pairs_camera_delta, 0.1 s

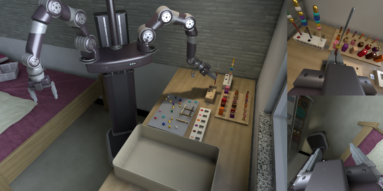R -526 11 1125, 4 81 59, -97 19 -18, 94. L 520 -133 1527, 81 57 13, -28 57 -77, 6. Base. Camera 951, -4 -81 -59

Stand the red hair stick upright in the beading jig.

R: position x=+0 y=+0 z=+0 | L: position x=+0 y=+3 z=+1 rotation rx=+0.0 ry=+0.0 rz=+0.1 grip=-6 | base forward=+0 left=+0 turn_left=+0.0
